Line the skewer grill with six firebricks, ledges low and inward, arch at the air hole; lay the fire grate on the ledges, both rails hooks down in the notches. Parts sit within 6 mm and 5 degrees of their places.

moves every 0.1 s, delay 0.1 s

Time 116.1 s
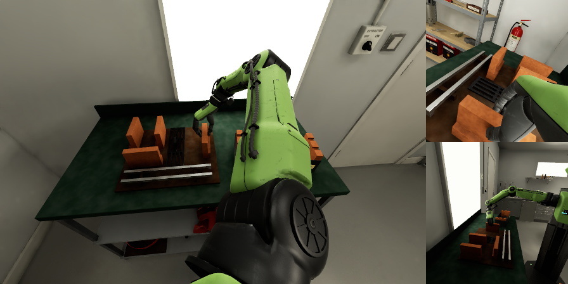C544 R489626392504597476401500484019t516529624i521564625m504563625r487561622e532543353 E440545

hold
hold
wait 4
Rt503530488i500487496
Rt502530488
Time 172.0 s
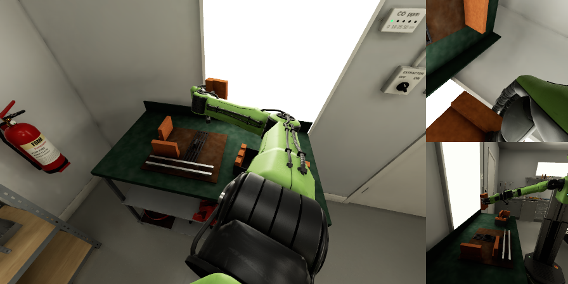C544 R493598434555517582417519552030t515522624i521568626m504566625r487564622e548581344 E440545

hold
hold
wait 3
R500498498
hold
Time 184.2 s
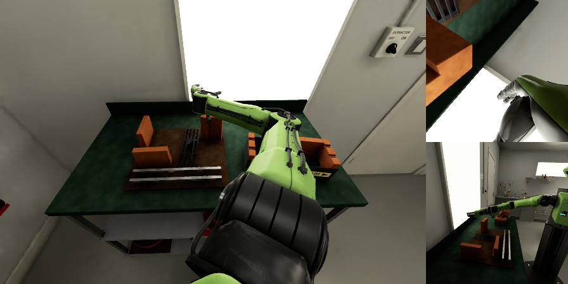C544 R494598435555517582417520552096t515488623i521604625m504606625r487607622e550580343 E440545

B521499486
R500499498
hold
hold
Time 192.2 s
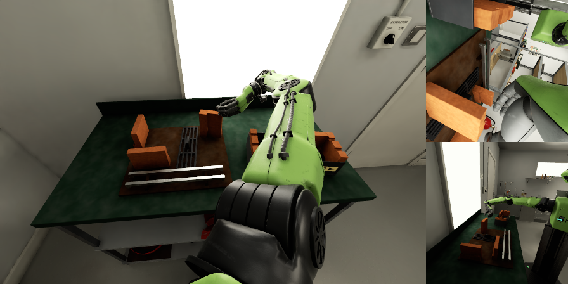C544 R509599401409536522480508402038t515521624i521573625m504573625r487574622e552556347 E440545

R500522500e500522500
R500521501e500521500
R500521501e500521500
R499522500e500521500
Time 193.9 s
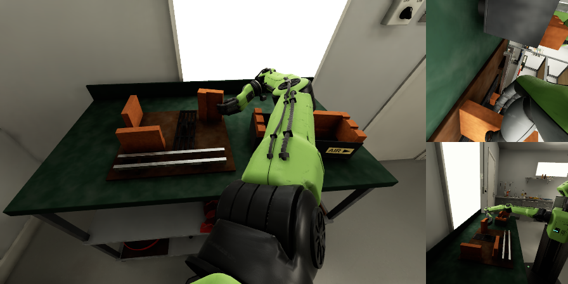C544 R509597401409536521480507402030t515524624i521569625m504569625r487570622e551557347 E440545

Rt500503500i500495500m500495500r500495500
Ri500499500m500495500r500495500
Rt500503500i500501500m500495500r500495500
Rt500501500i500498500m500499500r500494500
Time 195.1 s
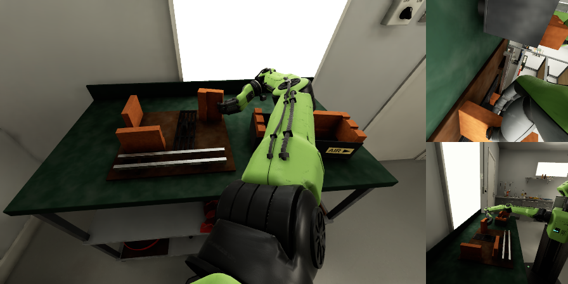C544 R509597401409536521480508402019t516529624i521563625m504562625r487561622e551557347 E440545

hold
hold
Rt504532487
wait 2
Rt503532487
Rt502532487r501495498
hold
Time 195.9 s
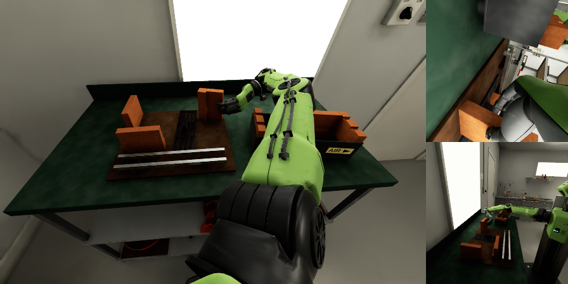C544 R508597401409536521480508402019t516528624i522563625m504562625r487560622e551557347 E440545

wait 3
R500499500
R500495500e500495500
R500489500e500489500
R500483499e500484500
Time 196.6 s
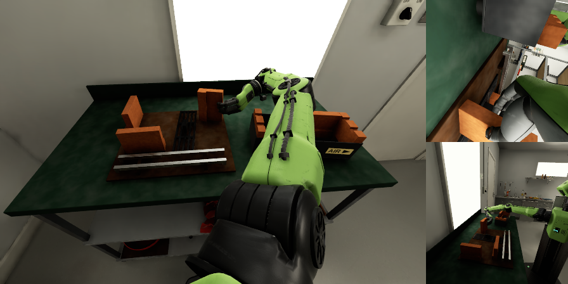C544 R508597401409536521480507402019t517528624i522563625m504562625r487560622e551558347 E440545

R500479499e500480500
R500474499e499477500
R500470499e499475501
R500473499e499476500
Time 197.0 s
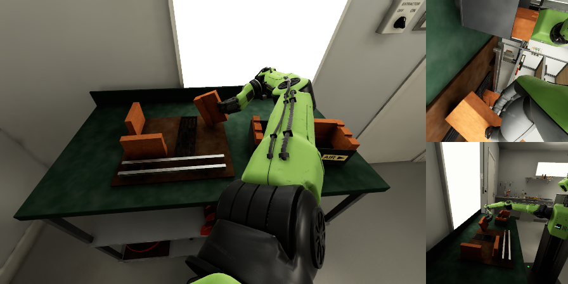C544 R508596401409536521480507402019t518528624i522563625m504562625r488559621e551558347 E440545

R500476498t502531487e500478500
R500478498t502530488i498480492e500479500
R500476499t503525490i497476491e500478500
R500476499e500477500
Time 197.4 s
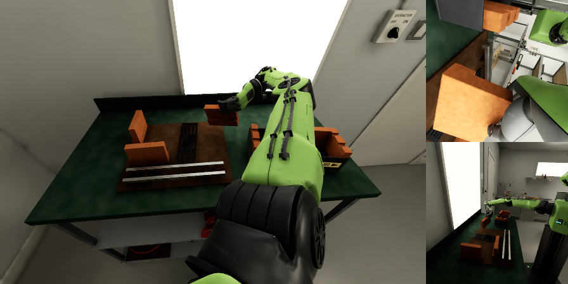C544 R508596401409536521480507402011t516534623i522567626m504553621r488556620e551558347 E440545

R500476498t504524490e500478500
R500475498t505524490e499477500
R500476499e500477500
R500477499e500478500
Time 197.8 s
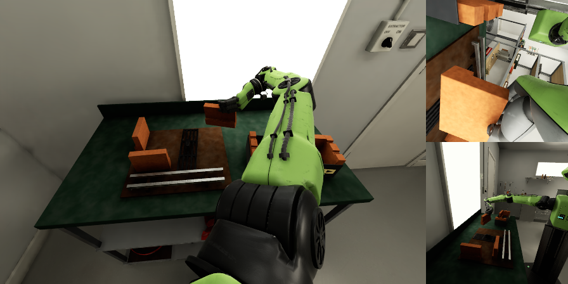C544 R508595401409536521481507402012t517533623i520567626m504553621r488556620e551558347 E440545

R500478498e500478500
R500476498e499477500
R500475499e499477500
R500476499e500477500
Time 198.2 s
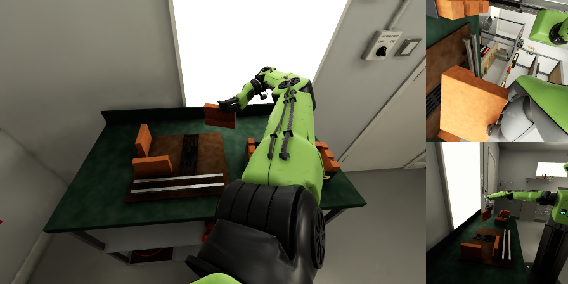C544 R509596401409536521481507402012t517533623i520567626m504553621r488556620e551558347 E440545

R500478499e500478500
R500480499e500479500
R500484499e501481500
R500489499e500488500
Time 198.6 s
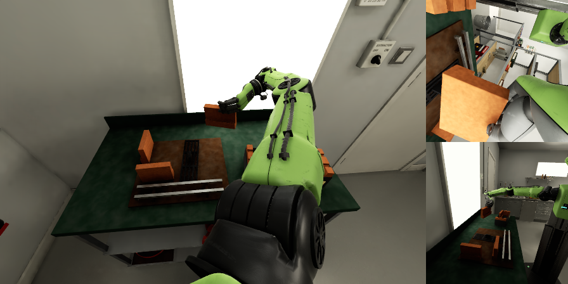C544 R509597401409536521480507402012t517533623i520567626m504553621r488556620e551558347 E440545

hold
hold
hold
hold
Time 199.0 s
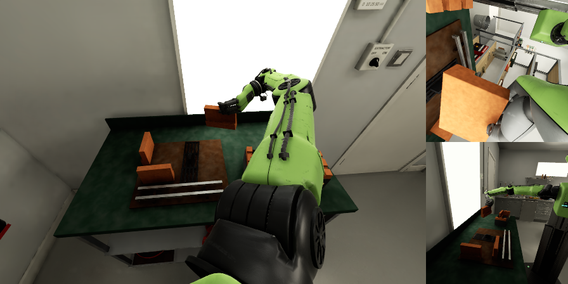C544 R509597401409536521480507402012t517533623i520567626m504553621r488556620e551557347 E440545

hold
R498499499
R497499499499501501500
R496499499497502502500
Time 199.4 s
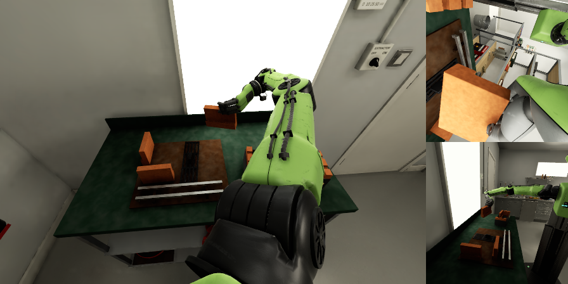C544 R508597401409536521480507402012t517533623i520567626m504553621r488556620e551557347 E440545

R495499498497502502500
R494499498497502503500
R494498498496502503500
R494498498496502502500
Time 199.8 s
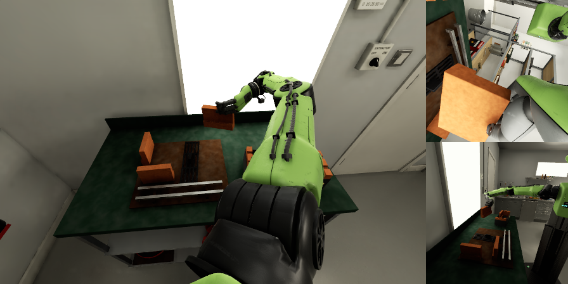C544 R506597401408533522477501403012t517533623i520567626m504553621r488556620e552559346 E440545

R495498499497502502500
R497499499498501502500
hold
R499499499
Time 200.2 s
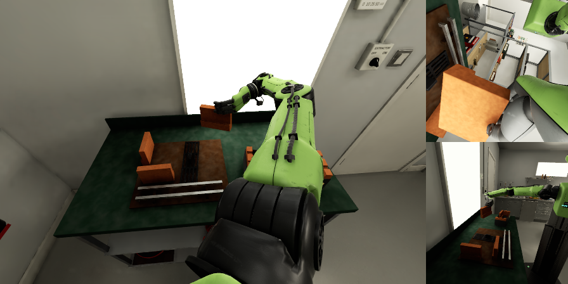C544 R504597400408532523475497403012t517533623i520567626m504553621r488556620e553560346 E440545

hold
hold
R500498499
hold
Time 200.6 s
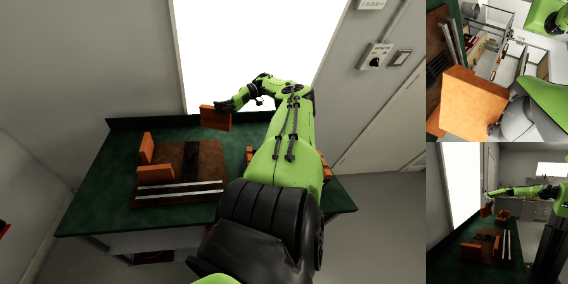C544 R504597400408532523475497403012t517533623i520567626m504553621r488556620e553561346 E440545

R500502499
R500507499e500508500
R500513500e500516500
R500518500e500521500
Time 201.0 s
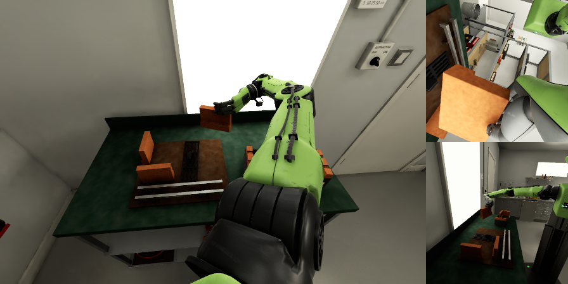C544 R504598400408532522475497403012t517533623i520567626m504553621r488556620e553560346 E440545

R500523500e501522500
R500527499e501524499
R500526500e501524499
R500522500e500523500
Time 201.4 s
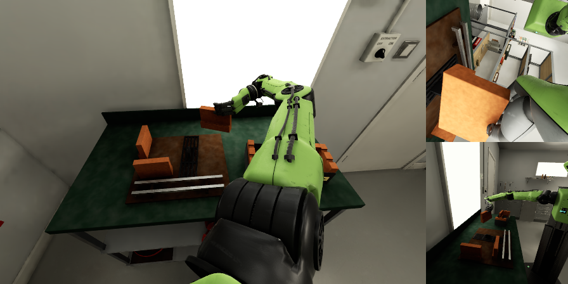C544 R504599400408532523475497403012t517533623i520567626m504553621r488556620e553560346 E440545

R500521500e500522500
R500521500e500522500
R500520500e500522500
R500521500e500522500
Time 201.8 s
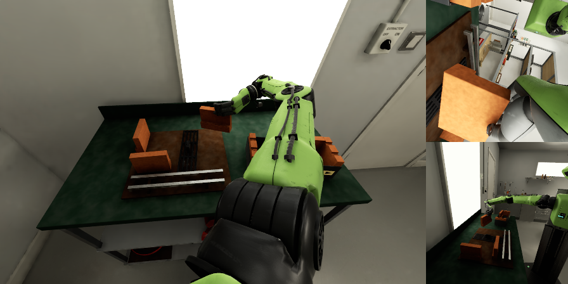C544 R504599400408532523475497403012t517533623i520567626m504553621r488556620e553561346 E440545

R500522500e500522500
R500522500e500522500
R500521500e500522500
R500520500e500522500
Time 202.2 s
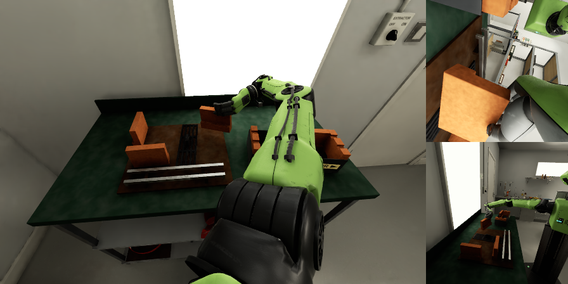C544 R504599400408532523475497403012t517533623i520567626m504553621r488556620e553560346 E440545

R500520500e500522500
R500518500e500521500
R500513500e499518501
R500507500e501510500
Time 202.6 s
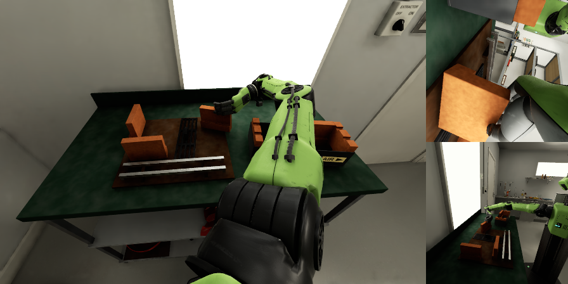C544 R504598400408532523475497403012t517533623i520567626m504553621r488556620e553560346 E440545

hold
hold
hold
hold
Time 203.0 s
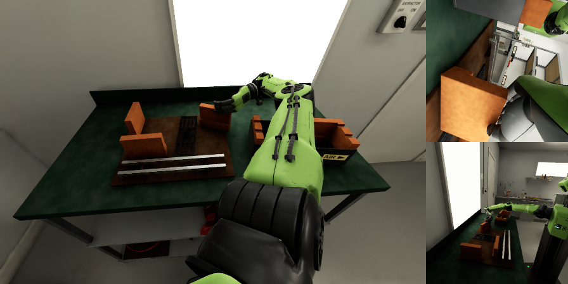C544 R504597400408532523475497403012t517533623i520567626m504553621r488556620e553560346 E440545

hold
Rt499490500i500506500m500511504r500509501
Rt498482500i499508500m500510503
Rt498480500m500509502r500509501
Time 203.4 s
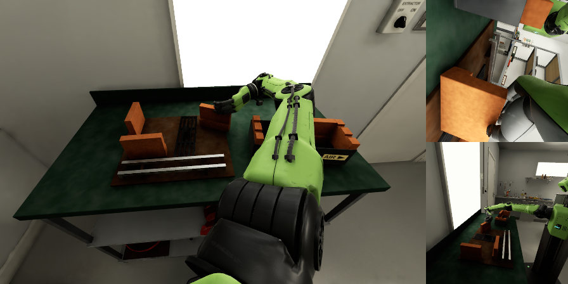C544 R504597400408532523475497403019t517530623i520568626m504558623r488560621e553561346 E440545

Ri500509500m500509501r500509501
R500501500t500498501i501504500m500509501r500510501
Rt500504501i501501500m500510501r500509500
hold
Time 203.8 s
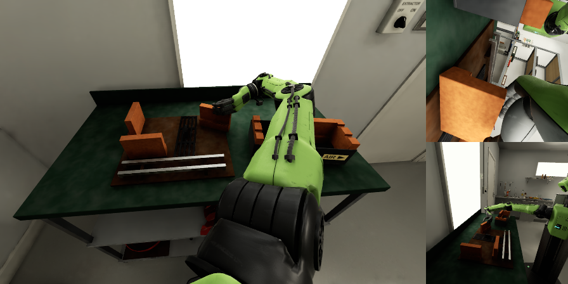C544 R504597400408532523475497403044t515514624i520578626m504570625r488572622e553561346 E440545

Ri501499499m500504500
hold
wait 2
R499499500
R499496500e500497500
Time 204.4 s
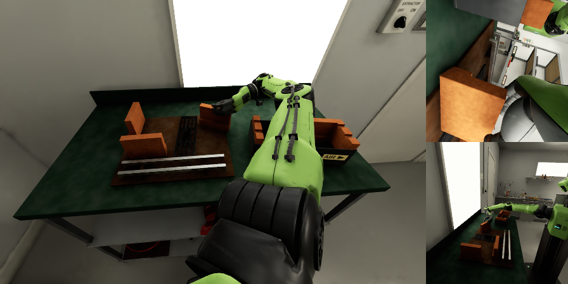C544 R504597400408532523475497403043t515518624i521576625m504575625r488576621e553561346 E440545

R500490500e500490500
R500483499e500484500
R500476499e500479500
R500474499e499477500
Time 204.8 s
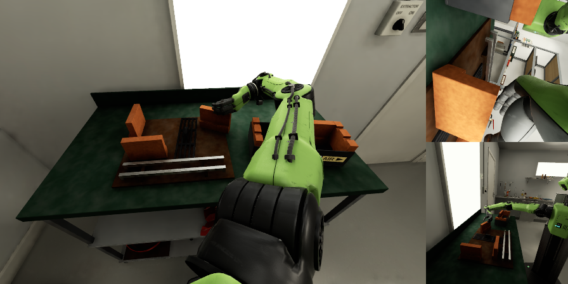C544 R504596400408532522475497403043t515518624i521576625m504575625r488576621e553560346 E440545

R500475499e500477500
R500477500e500478500
R500477500500501500500e500478500
R500477499e500478500
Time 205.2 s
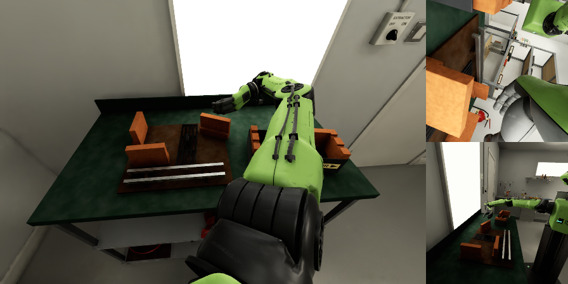C544 R504595400408532522476496403043t515518624i521576625m504575625r488576621e553560346 E440545

R500478499e500479500
R500479499e500478500
R499478499e500478500
R499479499e500478500
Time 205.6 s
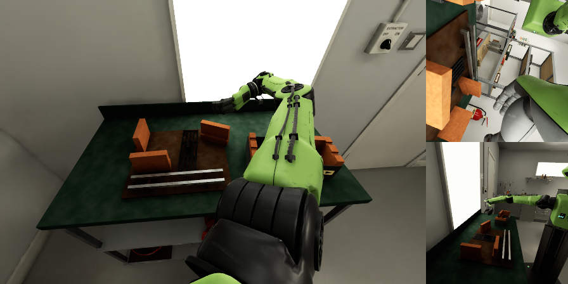C544 R504596401408531522475496403043t515518624i521576625m504575625r488576621e553560346 E440545

R500484499e501481499
R500492499
hold
hold
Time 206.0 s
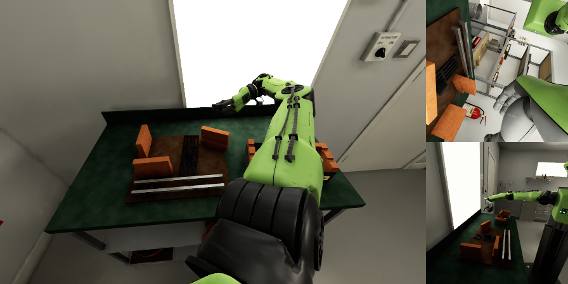C544 R504597400408532523475496403043t515518624i521576625m504575625r488576621e553561346 E440545

hold
hold
R500499499
B503500494
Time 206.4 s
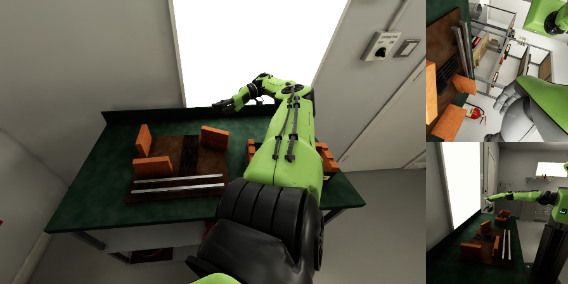C544 R504597400408532523475496403043t515518624i521576625m504575625r488576621e553561346 E440545

B508500481
B514500470
R501500501 B515500471
R500500500 B509500486
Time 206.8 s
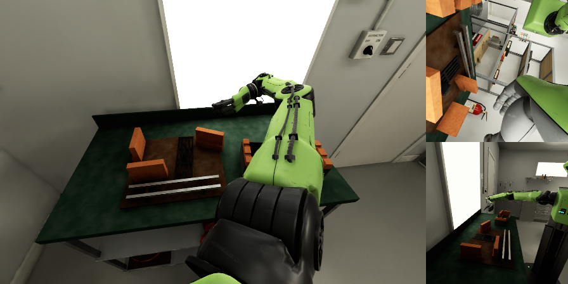C544 R504597400408531523475496403043t515518624i521576625m504575625r488576621e553561346 E440545

R498500499
hold
hold
hold
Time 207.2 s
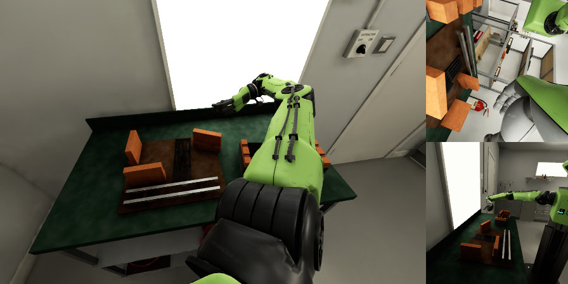C544 R504597400408532523475496403043t515518624i521576625m504575625r488576621e553561346 E440545

hold
hold
hold
hold
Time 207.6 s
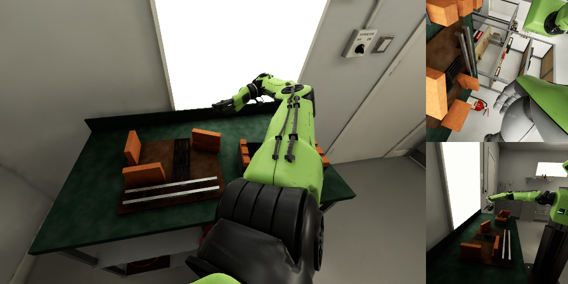C544 R504597400408532523475496403043t515518624i521576625m504575625r488576621e553561346 E440545

hold
R500500500500500499500t500501500m500499500
R500499500499500496500t500502500i500499500r500498500
R499499501498500493500t500508499i500496500m500498500
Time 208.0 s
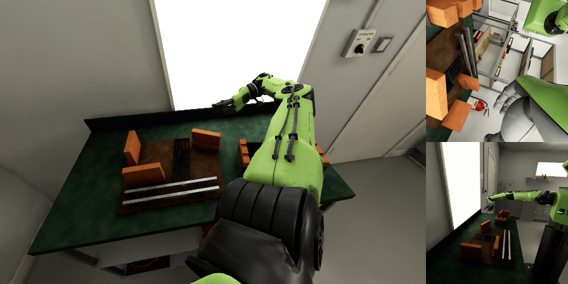C544 R504597400408533523475496403042t515519624i521576625m504575625r488576621e553560346 E440545

R498499501497499488500t500502500i500499500m500499500
R497500502497499484500t500507499i500496500m500498500
R496501502497499482500t500497500i500499500m499500500
R495502502496499482500
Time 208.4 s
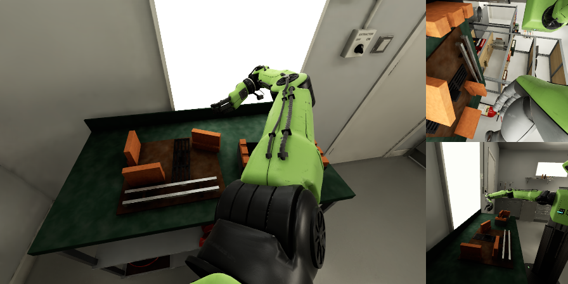C544 R503598401416551520475497403034t515524624i521573625m504573625r488574621e550554348 E440545

R493503501496499483500t500496501m500501500
R492504500496499483500
R490506500496499483500
R489508499497499483500
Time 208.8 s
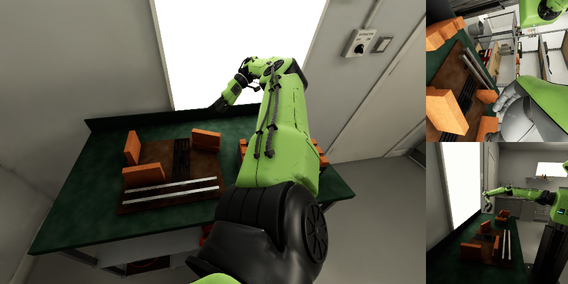C544 R501600401432572515476498403038t515520624i521573625m504574625r488574621e542547350 E440545

R488510498497499482500
R488511497496499482500
R487513495496499483500
R486515494497498483500
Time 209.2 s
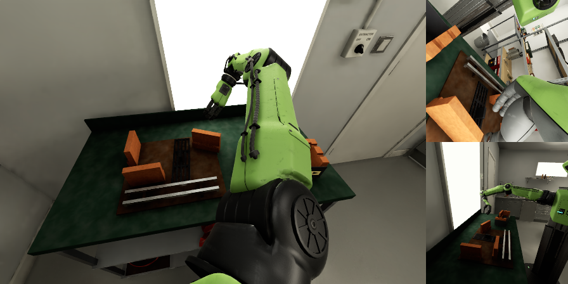C544 R497606400453588510477499403038t515520625i521573625m504574625r488574621e531542353 E440545

R488514494498498485500
R490512495498499488500
R493510496499499492500
R495507496499499494500
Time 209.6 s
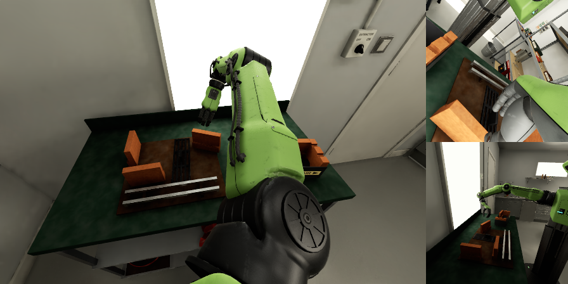C544 R493612397472596506479500402038t515520625i521573625m504574625r488574621e521542354 E440545

R497503498
hold
hold
hold
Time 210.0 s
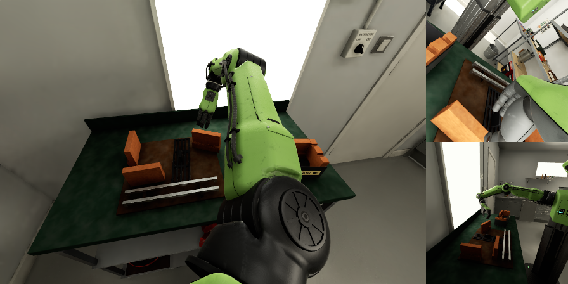C544 R492613397476597505480500402038t515520625i521573625m504574625r488574621e517542354 E440545

hold
R500500500
R500505500e500505500
R500513500e500513500
R500521500e500520500
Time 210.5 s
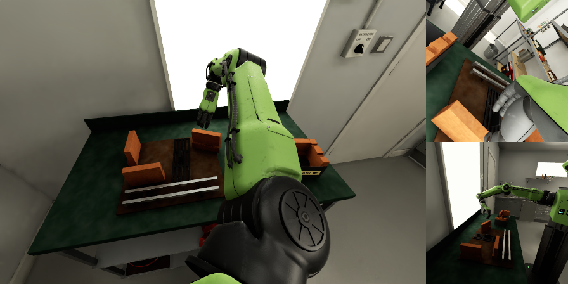C544 R492614397476597505480500402038t515520625i521573625m504574625r488574621e518542354 E440545

R500525500e500523500
R500526500e500523500
R500525500e500523500
R500521500e500522500
